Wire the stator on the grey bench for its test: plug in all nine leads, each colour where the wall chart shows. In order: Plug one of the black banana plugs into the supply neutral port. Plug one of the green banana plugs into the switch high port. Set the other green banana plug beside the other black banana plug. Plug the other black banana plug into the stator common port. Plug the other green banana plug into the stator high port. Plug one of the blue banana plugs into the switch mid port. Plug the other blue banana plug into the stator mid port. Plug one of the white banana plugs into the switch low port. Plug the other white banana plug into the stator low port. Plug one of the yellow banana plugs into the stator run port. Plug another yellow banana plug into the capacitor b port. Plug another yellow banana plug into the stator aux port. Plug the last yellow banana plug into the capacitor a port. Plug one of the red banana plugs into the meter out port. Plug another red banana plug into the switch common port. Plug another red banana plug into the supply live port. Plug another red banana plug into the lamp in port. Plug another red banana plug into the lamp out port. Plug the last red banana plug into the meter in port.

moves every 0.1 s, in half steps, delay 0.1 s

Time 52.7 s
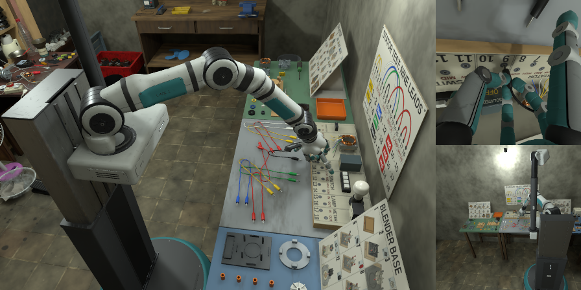C541 R584736496539589524570454555006t500492642i598468642m509508645r491509645l411471645e487610461

hold
hold
R496506499
R496510499
R497514498
R495514496
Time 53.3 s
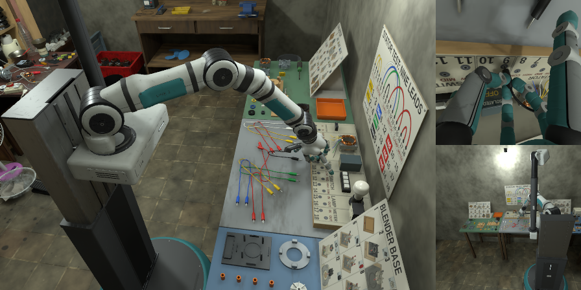C541 R584737496539589524570454555006t500492642i598468641m509508645r491509645l411471645e487611461

R491516495
R490518497500502503500
R492520497
R496522495
R495518494
